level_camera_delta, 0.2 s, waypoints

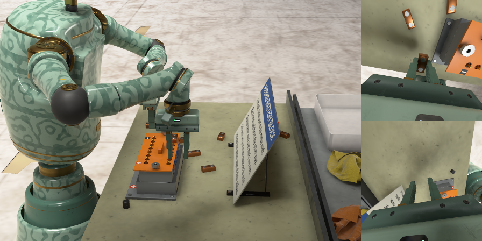R -19 657 1374, -1 100 0, -100 -1 7, 31. L -115 777 1872, 0 100 -1, -9 -1 -100, 21. Base. Camera 875, -1 38 93, 100 2 0

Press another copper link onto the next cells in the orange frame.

L501480474501471501479 B500500500
